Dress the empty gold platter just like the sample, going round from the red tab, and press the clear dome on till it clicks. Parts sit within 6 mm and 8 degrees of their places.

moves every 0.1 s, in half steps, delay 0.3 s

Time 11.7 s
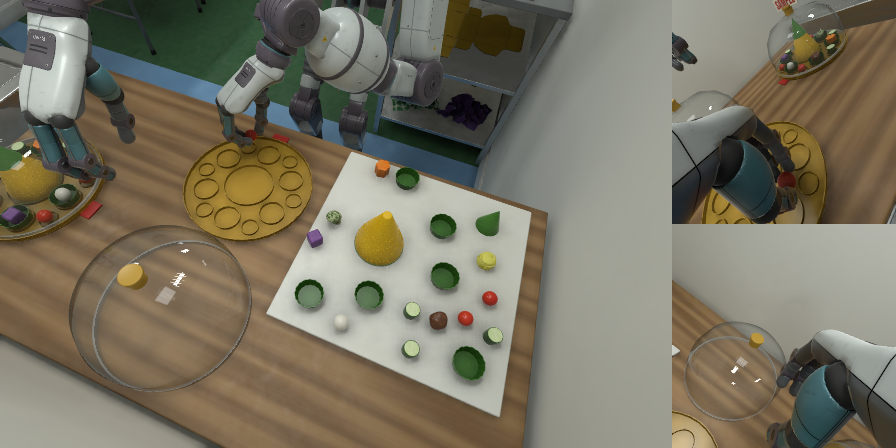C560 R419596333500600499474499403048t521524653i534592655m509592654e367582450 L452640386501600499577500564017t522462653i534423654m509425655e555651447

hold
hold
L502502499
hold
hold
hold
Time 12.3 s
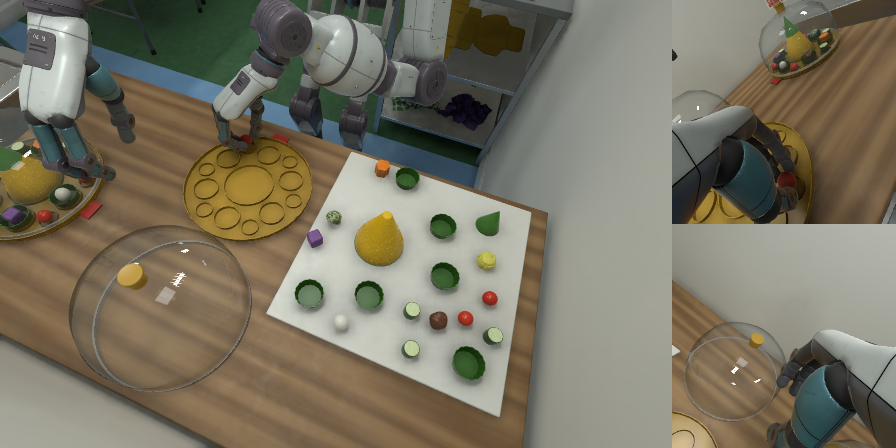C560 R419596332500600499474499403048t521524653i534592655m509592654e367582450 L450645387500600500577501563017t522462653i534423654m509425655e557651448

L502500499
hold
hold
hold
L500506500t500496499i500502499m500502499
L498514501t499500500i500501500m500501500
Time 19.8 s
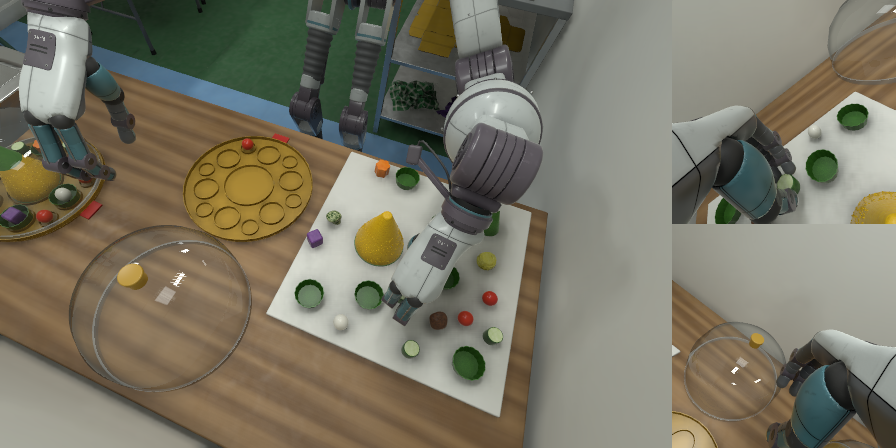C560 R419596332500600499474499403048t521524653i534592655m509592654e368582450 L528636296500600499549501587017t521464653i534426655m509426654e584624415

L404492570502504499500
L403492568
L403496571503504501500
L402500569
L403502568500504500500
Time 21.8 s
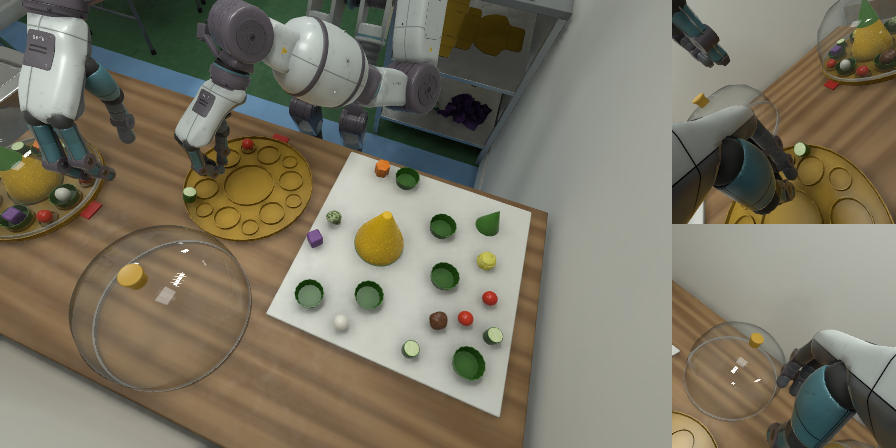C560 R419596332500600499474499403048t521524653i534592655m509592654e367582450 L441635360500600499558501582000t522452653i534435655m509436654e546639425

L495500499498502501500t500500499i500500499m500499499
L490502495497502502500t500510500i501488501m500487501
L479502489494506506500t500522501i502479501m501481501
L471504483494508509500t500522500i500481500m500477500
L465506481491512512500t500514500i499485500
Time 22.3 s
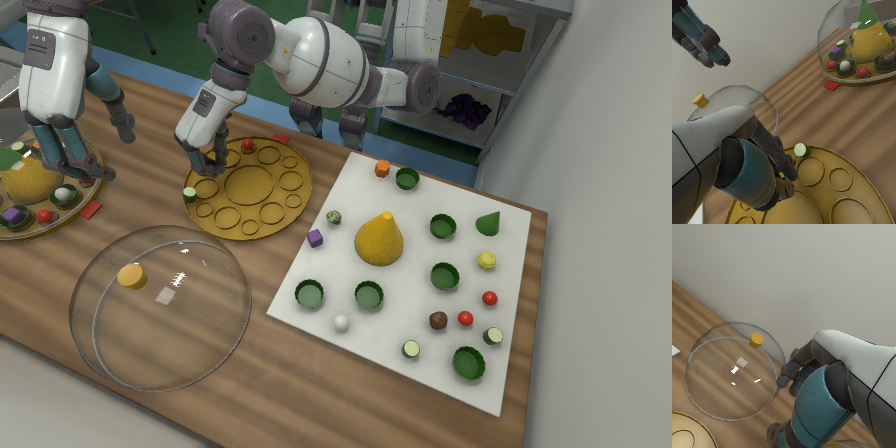C560 R419596332500600499474499403048t521524653i534592655m509592654e367582450 L441635360500600498559501581000t522451653i534435654m509435654e546639425

L464510480488514514500i499492500
L468512482486516516500
L472514484486514516500
L478516487488514514500
L483516492488514514500
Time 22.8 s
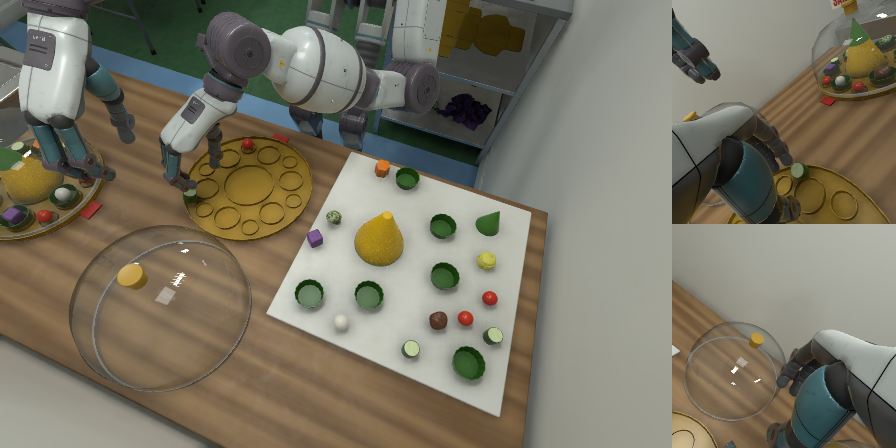C560 R419596332500600499474499403048t521524653i534592655m509592654e367582450 L433637355491599492565512575044t521474653i534411655m509410654e546639425

L490516492491510512500
L494514494494506509500
L498510497496504505500
L497508499
hold
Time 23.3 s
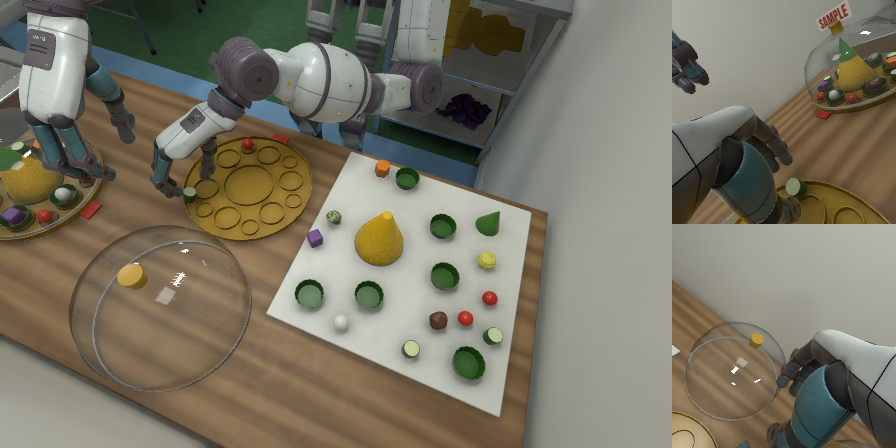C560 R419596332500600499474499403048t521524653i534592655m509592654e367582450 L427640352479596484570526566045t521475653i534410655m509409654e550641428

hold
hold
L499512498t500496500i500504500m500501501
L497522495t500493500i500507500m500504501
L495528496i500507500m500505500
L495520496t500495500i500507500m500506500
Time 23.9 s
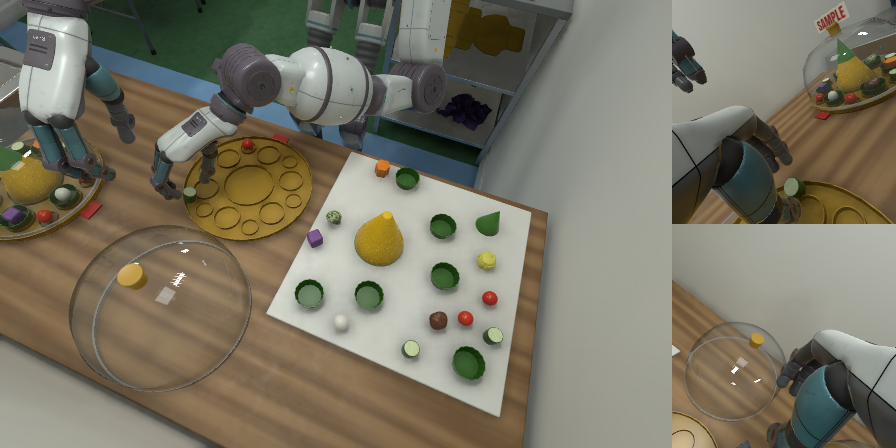C560 R419596332500600499474499403048t521524653i534592655m509592654e367582450 L427641352477596483571528565045t521475653i534410655m509409654e551642429

L497514499t500496500i500507500m500506500
L499506498t500496500i500507500m500505500
Lt500496500i500507500m500506500
Lt500495500i500502499m500506500
L500502500t500498500m500506500
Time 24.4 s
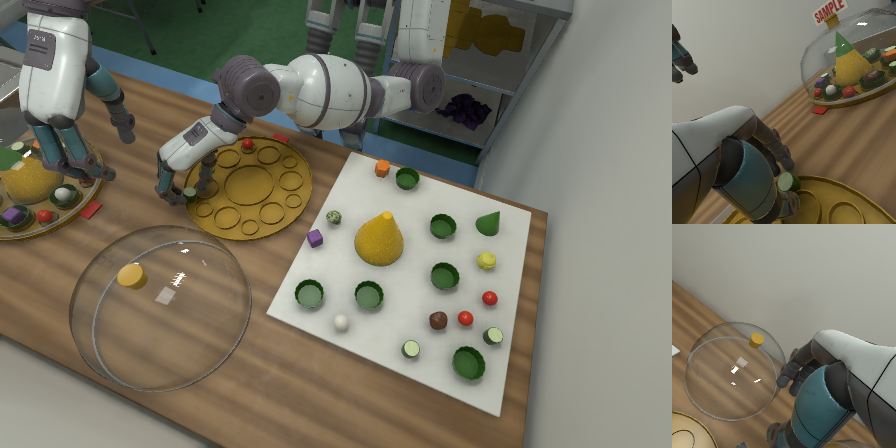C560 R419596332500600499474499403048t521524653i534592655m509592654e367582450 L426646351478596483571528565027t522466653i534421655m509417655e551642430

Lt500500499m500506499
Lt500495499i499505499m500502499
Lt500490498i499507499m500503498
Lt501488497
L500494500m500504498
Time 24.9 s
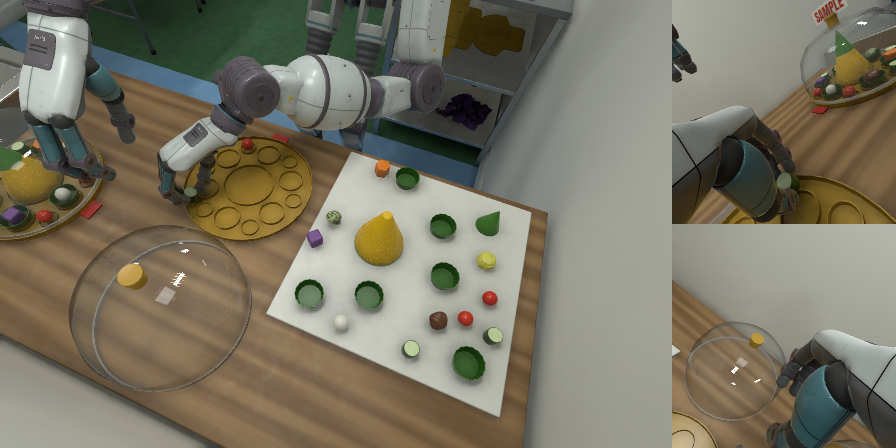C560 R419596332500600499474499403048t521524653i534592655m509592654e367582450 L426646351477596483571528565020t522464654i534424655m509424655e551642430

L500482500i499506498
L500472512501496495500t501491498
L502470534505492485500
L501476556510488478500t501490498i498507498m499505498e468494489
L500484566511486472500t502488497e475480471
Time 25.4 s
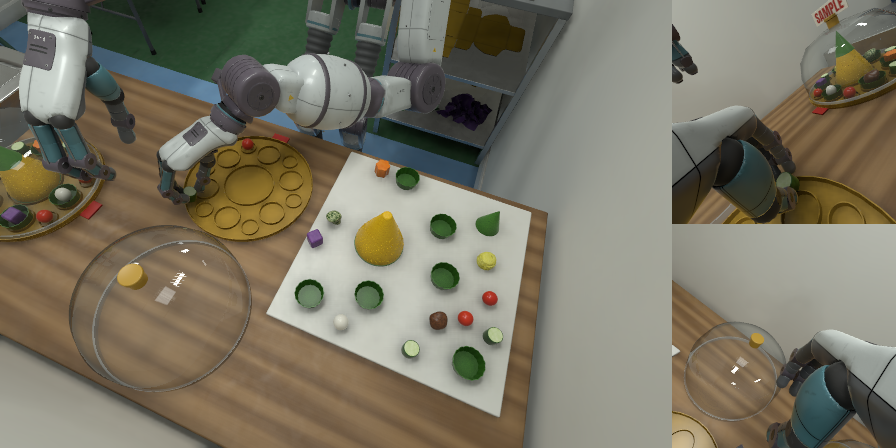C560 R419596332500600499474499403048t521524653i534592655m509592654e367582450 L426645351477596483571528565017t521462653i534425655m509424655e550642430

L502496564513486471500t502487497i498508498m499506498e480474463
L504504556511488472500e483474464
L502512546508490479500e487480471
L500518531505494485500t502487496e497484476
L499518514e501488483
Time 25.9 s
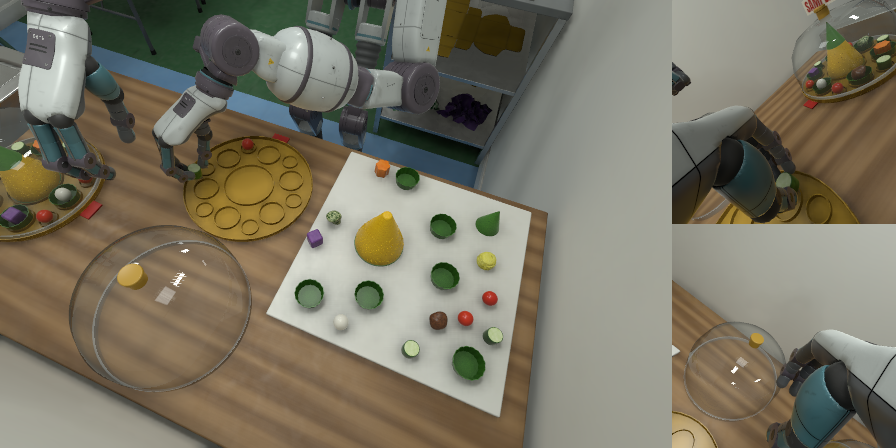C560 R419596333500600499474499403048t521524653i534592655m509592654e367582450 L427641364496599488568511573017t521462653i534425655m509424654e545639425

L500512504502500496500
L500502500502500499500
hold
hold
L498506501
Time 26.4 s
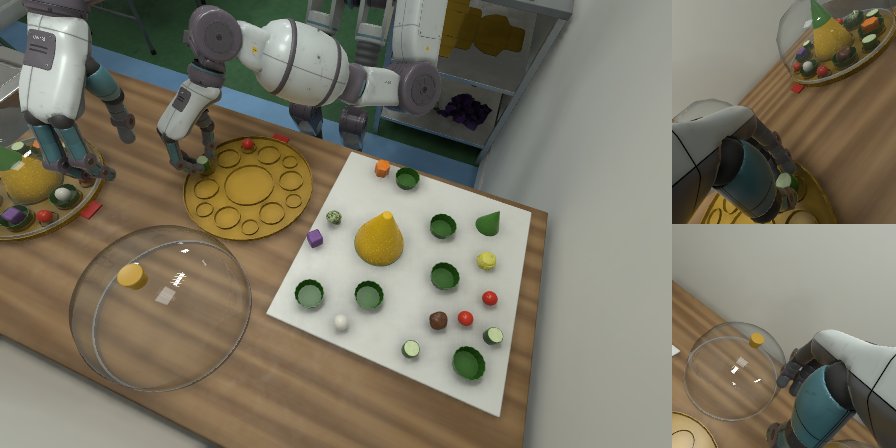C560 R419596332500600499474499403048t521524653i534592655m509592654e367582450 L428644370507599492565501576016t521462653i534425655m508424654e544636421

L499514503
L499518503
L500514500
L500508500
hold
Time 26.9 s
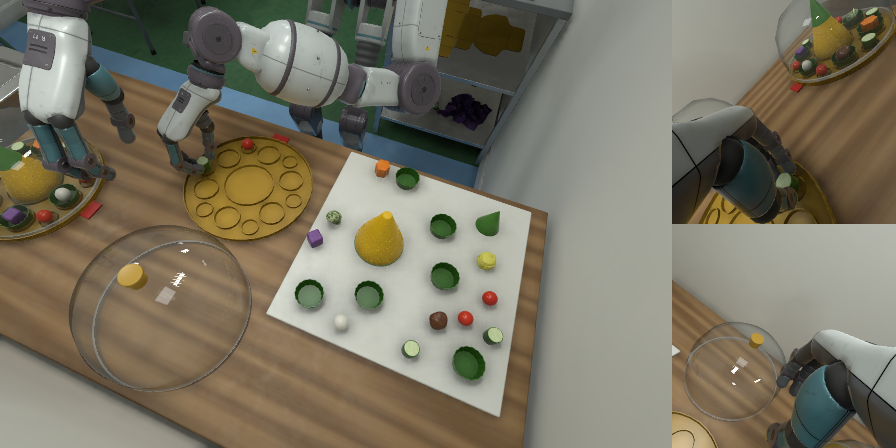C560 R419596332500600499474499403048t521524653i534592655m509592654e367582450 L428646371507599493565501576016t521462653i534425655m508424654e544636421

hold
hold
Lt501494499i500504499m500503499
L500502500500498500500t500501500i500501500m500501500
Li500499500m500499500
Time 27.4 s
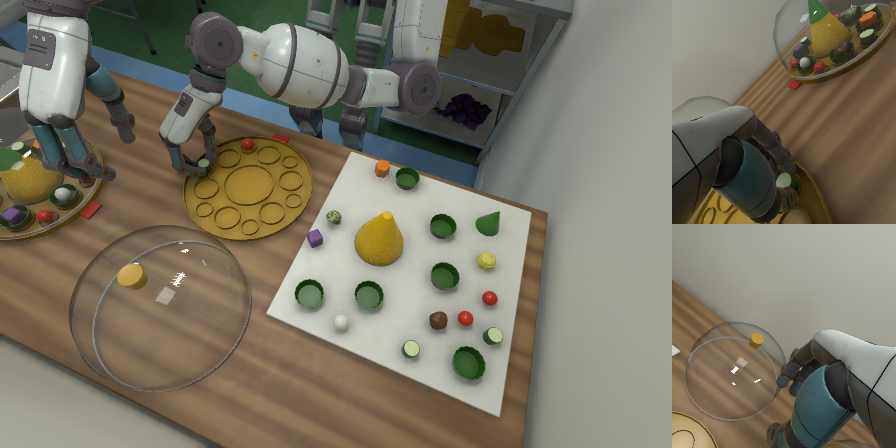C560 R419596332500600499474499403048t521524653i534592655m509592654e367582450 L428647371507599493565501576016t521462653i534425655m508424654e545637422

hold
Lt500500499i500499500m500499500
Lt500501500i500498500m500499500
L502500499500498500500t500504500i499494500m500494500
L500498500t501509500i499489499m500490499
L500486500t501510500i500488499m500489499
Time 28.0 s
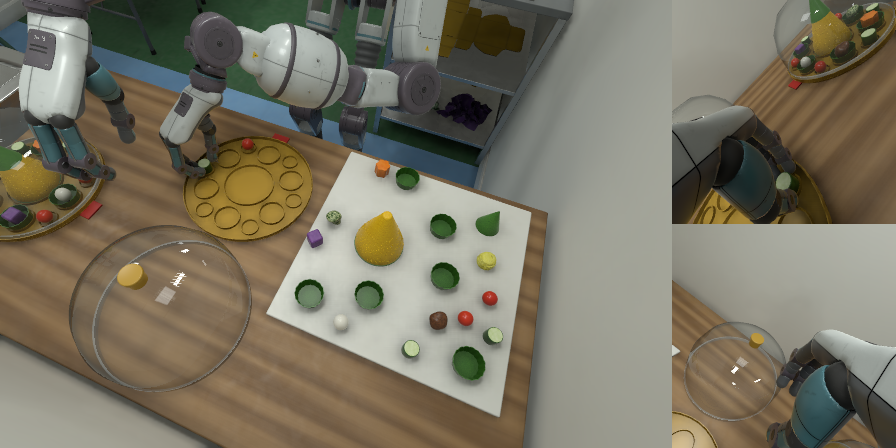C560 R419596332500600499474499403048t521524653i534592655m509592654e367582450 L428648371507599493564501577021t521464653i534424656m508423655e545637422

L502470496t500508500m500492500
L523456477500498500500t500503500
L547450457
L571456436501496502500t500499500
L585468425504494502500e559476473
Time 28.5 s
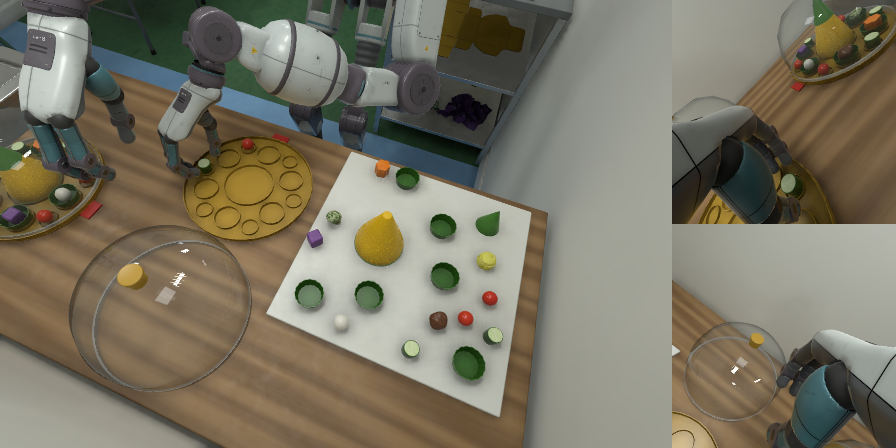C560 R419596332500600499474499403048t521524653i534592655m509592654e367582450 L429644370507599493563501577045t521475653i534410655m509410654e544637421

L591480419504494502500e565478477
L590484417501494502500e566478481
L591488419501494502500e563480485
L590488417501494502500
L593492418501494502500
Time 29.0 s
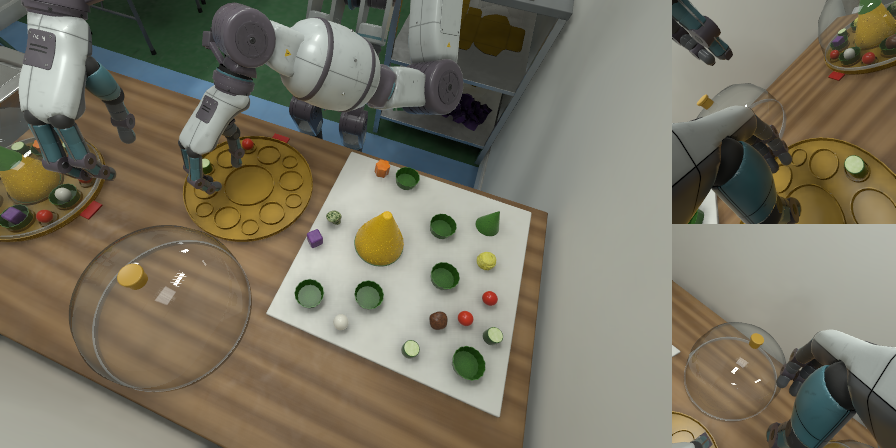C560 R419596332500600499474499403048t521524653i534592655m509592654e367582450 L447635353506600495560500580045t521474653i534410655m508409654e555631415

L593494418501494502500
L593496418501494502500
L590496417501494502500
L590498417501494502500
L593498418499494503500
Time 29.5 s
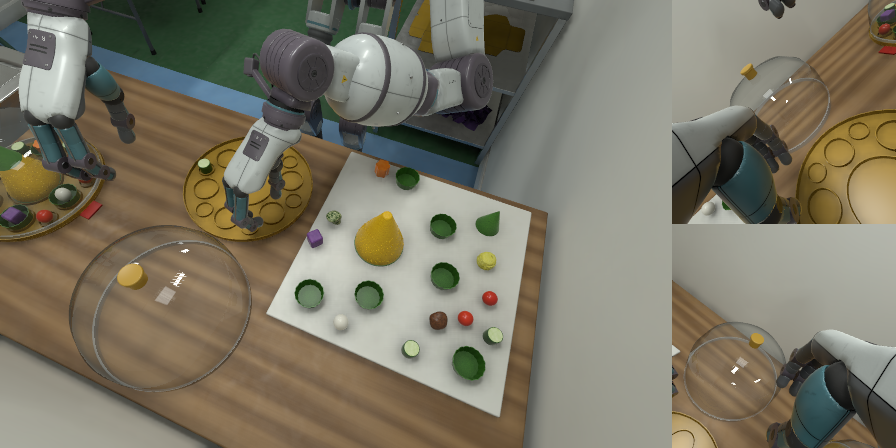C560 R419596332500600499474499403048t521524653i534592655m509592654e367582450 L470633333505600496556500583045t521474653i534410655m508409654e570626412

L593498418499492503500
L593500418501492502500
L591500419501494502500
L591504419501494502500
L590504417499494503500
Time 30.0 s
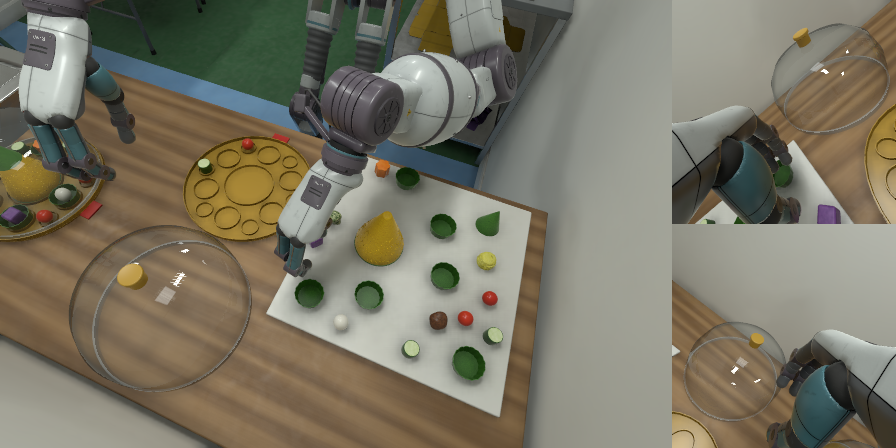C560 R419596332500600499474499403048t521524653i534592655m509592654e367582450 L493632312503600498552500586045t521474653i534410655m508409654e581621410

L591506419499494503500
L593510418499494503500
L589512420499494503500
L585520425500494500500
L576528433498494501500
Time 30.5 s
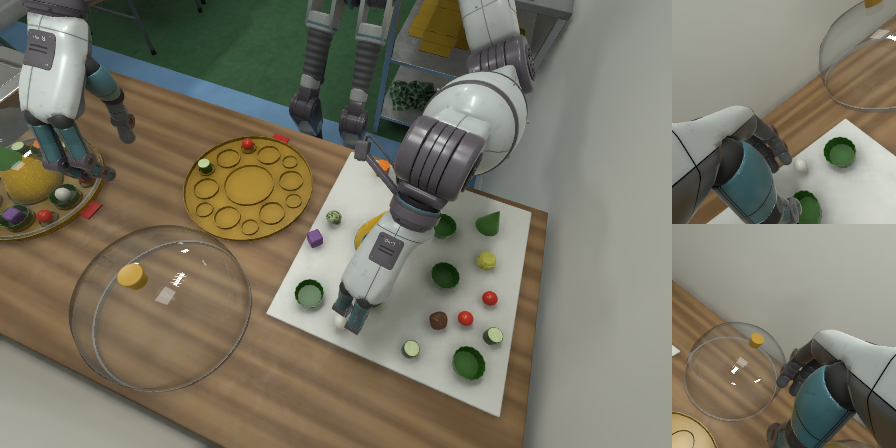C560 R419596332500600499474499403048t521524653i534592655m509592654e367582450 L515634291501600499547500588045t521474653i534410655m508409654e586614406

L554536451498496501500
L530538472
L510526489
L503512498
hold
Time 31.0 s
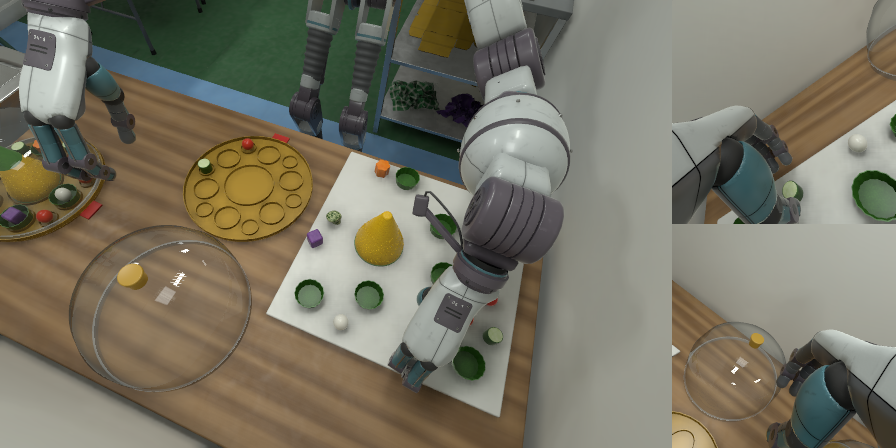C560 R419596332500600499474499403048t521524653i534592655m509592654e367582450 L533640275499600500544500590045t521474653i534410655m508409654e587608401

hold
hold
L498508501t500497500i500503500m501503500
L498516501t500496500i500505500m501505500
L498520501t500496500m500505500
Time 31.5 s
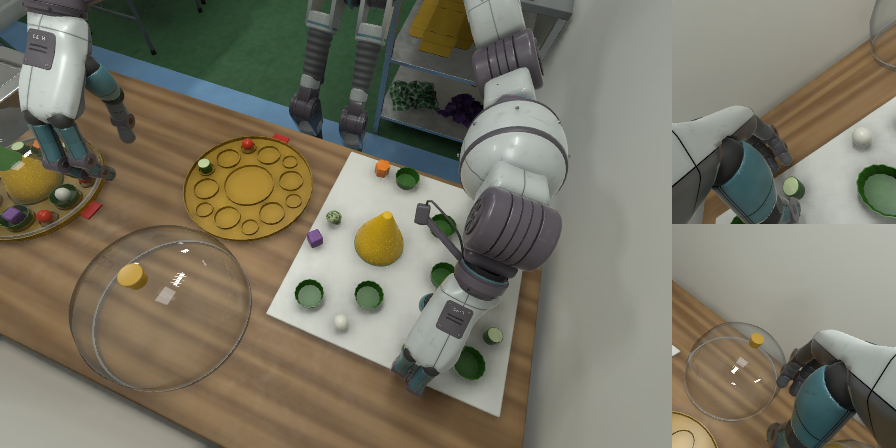C560 R419596333500600499474499403048t521524653i534592655m509592654e367582450 L534642274500600499544501590045t521474653i534410655m508409654e586608402

L500514500t500497500i500505500m500505500
L500508500t500497500i500505500m500505500
L500506500t500497500i500505500m500505500
Lt500497500i500505500m500505500
Lt500497500i500505500m500505500
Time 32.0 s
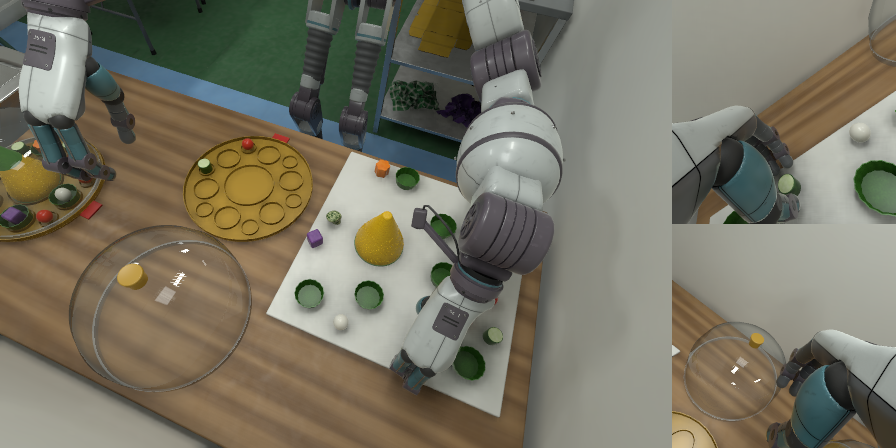C560 R419596332500600499474499403048t521524653i534592655m509592654e367582450 L534646274500600499544500590033t522470653i534416655m509416654e586609402

L500502500t500496500i500505500m500505500
Lt500496500i500505500m500505500
Lt499499500i500505500m500505500
Lt500499500i500501500m500501500
Lt500495499i499501499m500501499
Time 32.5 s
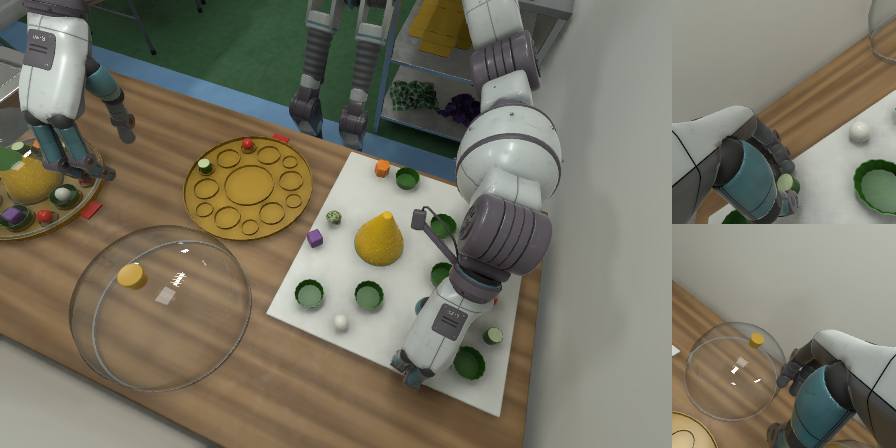C560 R419596332500600499474499403048t521524653i534592655m509592654e367582450 L534646274500600499544501590021t522465653i534424655m509424655e586610402

Lt501490498i499502499m500502498
Lt501490498i499503499m499504498
L500494500t501490498i500505499m499505498
L498482501
L484466512500502500500e511490498
L460454531500506500500
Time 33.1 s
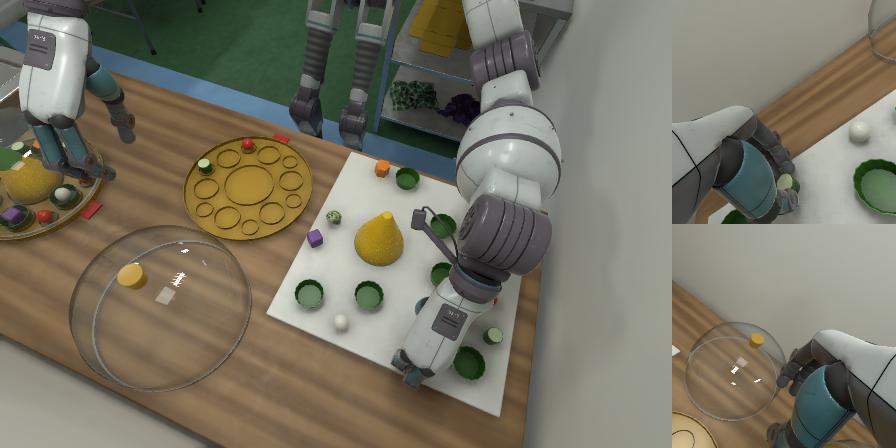C560 R419596332500600499474499403048t521524653i534592655m509592654e367582450 L534646274500600499544501590018t522464653i533425655m509425654e586610402

L437452555500510500500
L423462573500514500500
L416474582502516499500
L415480583503516501500
L413484584503516501500
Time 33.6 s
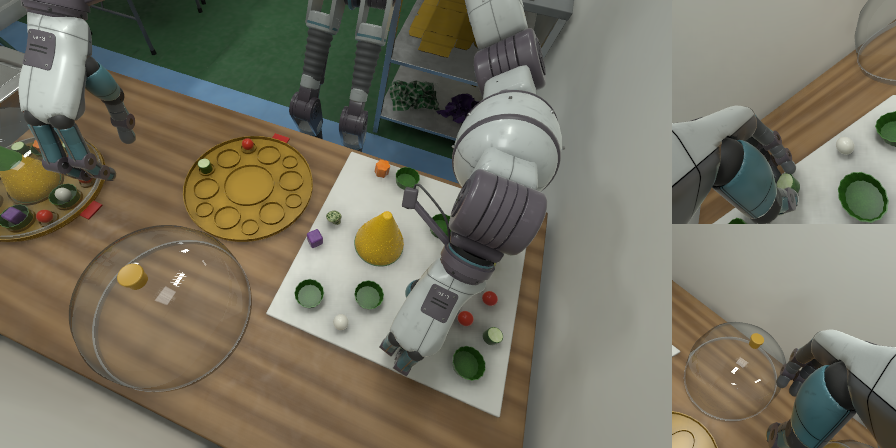C560 R419596332500600499474499403048t521524653i534592655m509592654e367582450 L527638280500600499547501588017t522463653i534426655m509426654e588609403

L411488585503516501500
L410488583501516502500
L408490580501516502500
L404492577503516501500
L400494570503516501500
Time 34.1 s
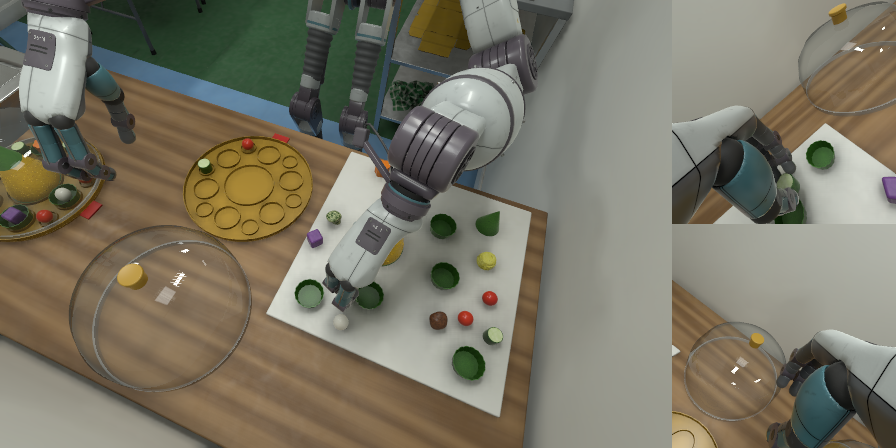C560 R419596332500600499474499403048t521524653i534592655m509592654e367582450 L506633301501600499558501581017t522463653i534426655m509426654e588615407

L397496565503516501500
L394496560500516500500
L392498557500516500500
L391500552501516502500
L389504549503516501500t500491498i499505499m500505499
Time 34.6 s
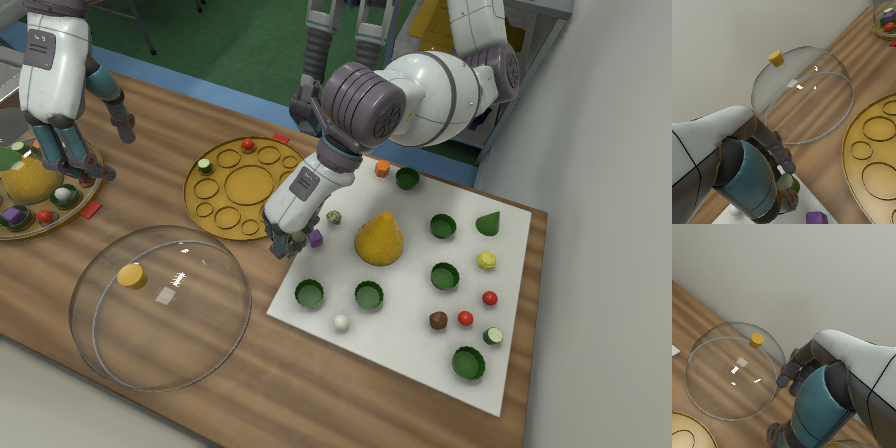C560 R419596332500600499474499403048t521524653i534592655m509592654e367582450 L482631319500600499568501573017t522463653i534426655m509426654e580620409

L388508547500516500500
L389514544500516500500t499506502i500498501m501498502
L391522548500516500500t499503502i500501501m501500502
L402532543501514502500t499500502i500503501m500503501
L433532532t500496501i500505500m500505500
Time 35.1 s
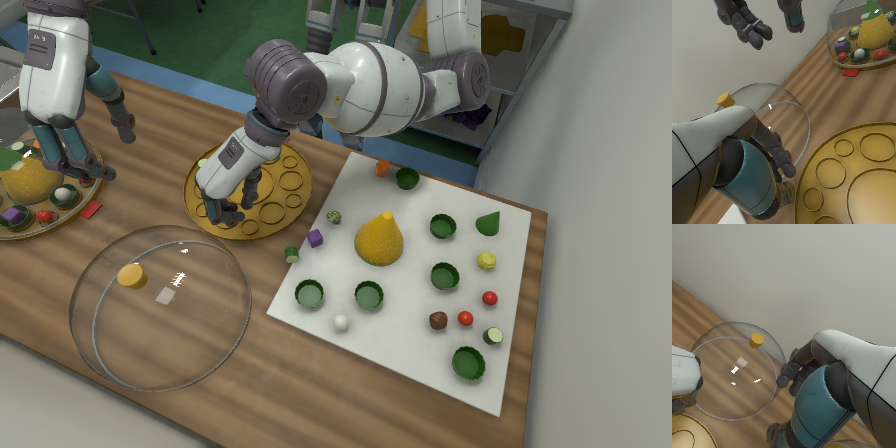C560 R419596332500600499474499403048t521524653i534592655m509592654e367582450 L455631333500600499578500563003t522454651i533431654m508431653e563622406

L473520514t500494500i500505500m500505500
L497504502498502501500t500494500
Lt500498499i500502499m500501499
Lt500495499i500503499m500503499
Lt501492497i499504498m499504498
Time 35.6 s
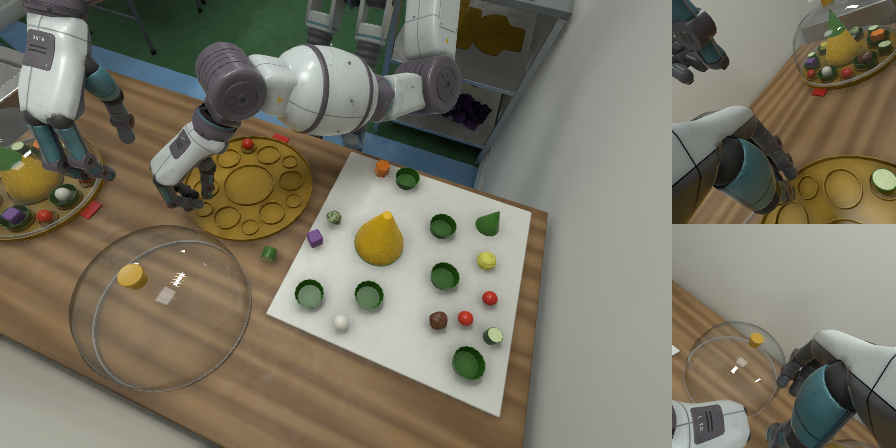C560 R419596332500600499474499403048t521524653i534592655m509592654e367582450 L435638342500600500583500555000t521454654i533434655m509434655e550625407

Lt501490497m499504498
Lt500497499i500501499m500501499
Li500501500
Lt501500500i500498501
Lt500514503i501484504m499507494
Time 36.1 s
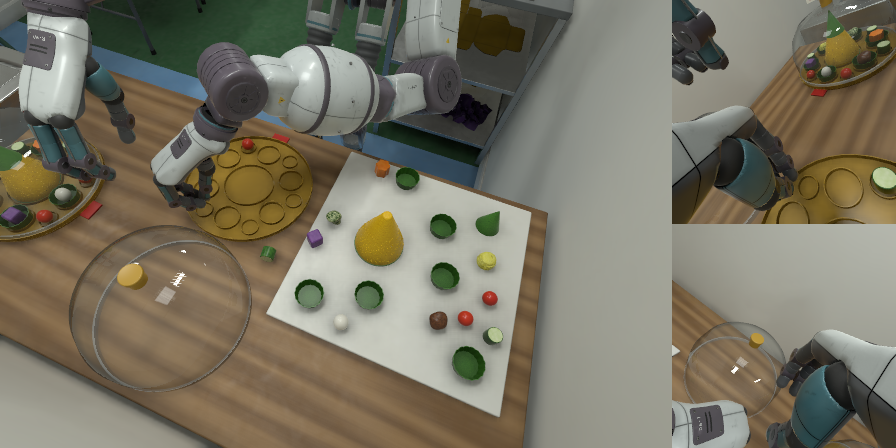C560 R419596332500600499474499403048t521524653i534592655m509592654e367582450 L436637341500600499584500555000t521449653i533437654m509437654e551624407

Lt500527504i498462504m498516471
Lt499545502i491447499m499512452
Lt501544498i488454494m500502455
Lt501532496i491474494m501494472
Lt500520496
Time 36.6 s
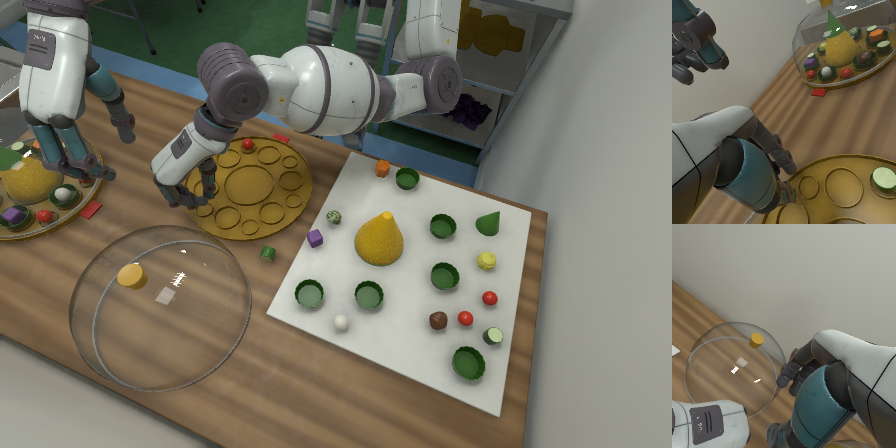C560 R419596332500600499474499403048t521524653i534592655m509592654e367582450 L436637341500600499584500555011t521463656i534417659m507446642e551624407

Li498497499
Lm501499499
hold
Lt500501500
Lt500495501i500508502
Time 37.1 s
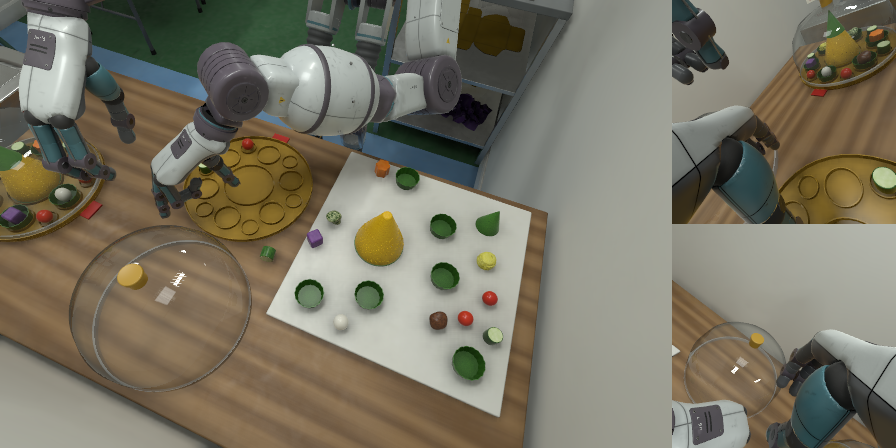C560 R419596332500600499474499403048t521524653i534592655m509592654e367582450 L436637341500600499584500555083t521512652i522371653m508446594e551624407

L502500499499502498500t500491501i500512502
L504500500t500488501i500513501
L511498498495506496500t500489501i500511500
L515498498491510496500i500510500
L524496497487514494500i500510500
L531498500486516492500t500498498i500510500
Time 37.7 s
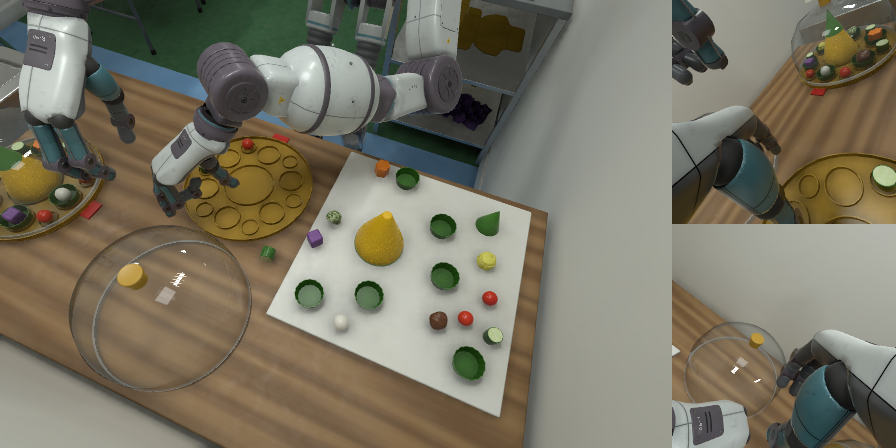C560 R419596332500600499474499403048t521524653i534592655m509592654e367582450 L436637341501600499584500554071t521506653i521383655m509446593e551624407

L536496501485516491500t500495499i500510500
L537496503483518492500t500492499i500510500
L539496502483518492500t500490500i501510500
L539496502483518492500t500490500i500505500
L536498501481518493500t500489500i500504500
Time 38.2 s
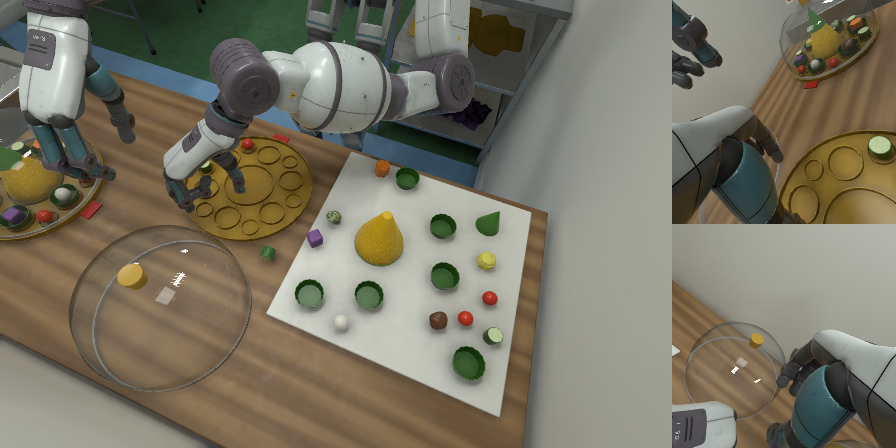C560 R419596332500600499474499403048t521524653i534592655m509592654e367582450 L442637340506599487590500544052t521495653i521400654m509446593e558623406

L535498500482518494500t500489500
L533498496482520494500t500501500i500501500
L534496491482518494500t500498500i501506500m500500498
L532498487481518495500i500501500m499500500
L528498485482518497500t500495500
